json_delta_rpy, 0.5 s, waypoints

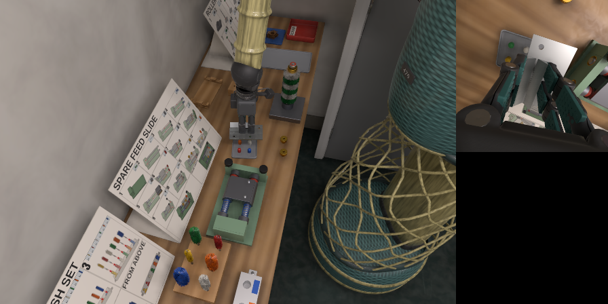R 596 -113 136, 0 -1 -100, 17 99 -1, 27. Base. Camera 694 617 1021, -2 -58 -82, -99 11 -5

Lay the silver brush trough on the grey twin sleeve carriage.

{"arm": {"position": {"x": 32.2, "y": 91.9, "z": 0.2}, "rotation": {"roll": 0.1, "pitch": 0.1, "yaw": 41.5}, "grip": 0.00}}
